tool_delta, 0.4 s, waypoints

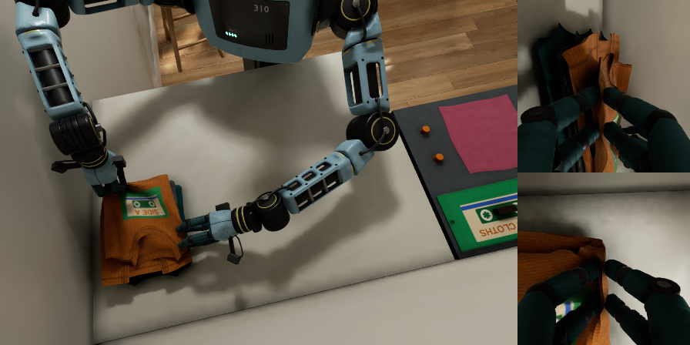R -397 681 228, -15 98 -14, -21 10 97, 0, tips 19 -9 132, 19 7 133, -19 7 133, -19 -8 133. L -202 679 96, -94 26 -21, -25 -97 -6, 0, tips 19 5 132, 19 -11 133, -19 -10 132, -19 6 133. Base. Camera 754, -4 93 35, 100 4 0

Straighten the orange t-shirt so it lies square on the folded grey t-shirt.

R500500500500500500537t500479499i500522498m500523498r500479497 L500500500t500467476i500545462m500543463r500457460 B500500500
